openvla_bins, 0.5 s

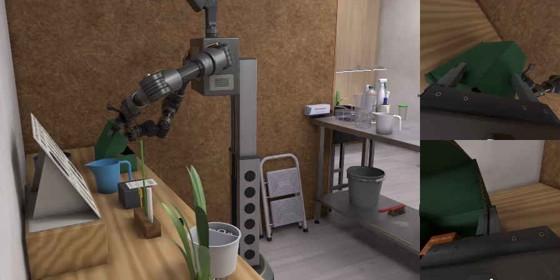R -525 -17 2210, -91 23 -35, -39 -20 90, 2. L -458 -66 2005, -47 33 82, 52 -65 56, 101. Base. Camera 624, -2 -97 -23

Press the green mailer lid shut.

128 128 128 128 128 128 1 127 141 132 99 159 182 168 128 128 128
